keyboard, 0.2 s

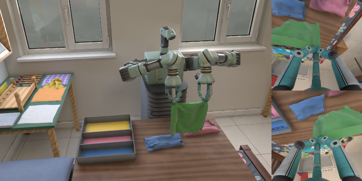R 202 664 1118, 4 96 -29, 81 -20 -55, 1, tips 0 -5 147, 8 5 146, -8 7 147. L 392 663 1144, 4 96 -29, 64 20 74, 1, tips 0 5 148, 8 -7 148, -7 -7 148. Base. Camera 973, -1 47 88, 100 2 0

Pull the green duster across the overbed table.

R> z29 L> z4 B 0 55 0.0
